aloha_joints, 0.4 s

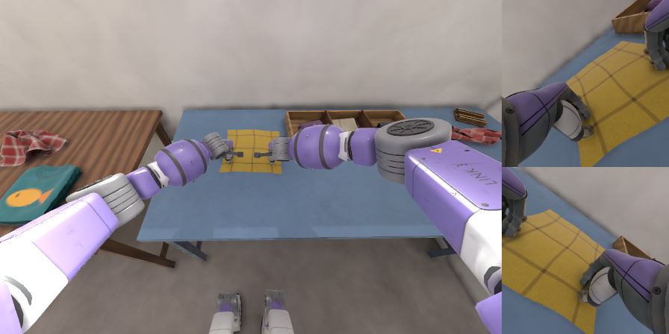R joints 88 21 -114 70 34 -45 91, 580 -92 15, 0 0 -100, 100 -6 0, 11, tips 15 36 124, 21 62 125, 4 62 125, -13 62 122. L joints 63 22 -67 67 22 -51 52, 590 94 15, 0 0 -100, -100 5 0, 15, tips 15 -32 124, 21 -62 125, 5 -62 125, -13 -62 122. Torso joints 496. Base. Head 0 54. Camera 124 0 599, 59 0 -81, 0 -100 0
[1.100, 0.376, -1.172, 1.173, 0.389, -0.890, 0.901, 0.16, 0.015, -0.032, 0.124, 0.021, -0.062, 0.125, 0.005, -0.062, 0.125, -0.013, -0.062, 0.122, 1.531, 0.366, -1.993, 1.227, 0.594, -0.782, 1.584, 0.12, 0.015, 0.036, 0.124, 0.021, 0.062, 0.125, 0.004, 0.062, 0.125, -0.013, 0.062, 0.122, 0.496, 0.000, 0.000, 0.000, -0.001, 0.943]

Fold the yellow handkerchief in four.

[1.100, 0.373, -1.173, 1.165, 0.392, -0.889, 0.897, 0.16, 0.014, -0.031, 0.125, 0.022, -0.062, 0.126, 0.004, -0.062, 0.125, -0.013, -0.062, 0.122, 1.527, 0.363, -1.995, 1.219, 0.595, -0.778, 1.583, 0.20, 0.015, 0.029, 0.125, 0.021, 0.062, 0.125, 0.004, 0.062, 0.126, -0.013, 0.062, 0.122, 0.496, -0.111, 0.001, 0.000, -0.002, 0.942]
